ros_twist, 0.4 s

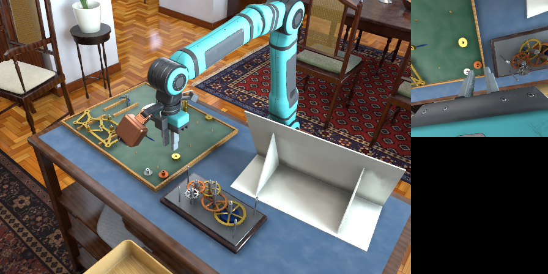R 761 -93 136, 1 1 -100, 7 100 1, 23. Base. Camera 1415 454 820, -66 -43 -61, -56 83 3

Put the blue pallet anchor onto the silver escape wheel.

twist: {linear: {x: -0.090, y: -0.166, z: -0.009}, angular: {x: -0.01, y: 0.00, z: -0.69}}
gripper: {position: 0.028}
cmd_vel: {linear: {x: 0.000, y: 0.000}, angular: {z: 0.000}}
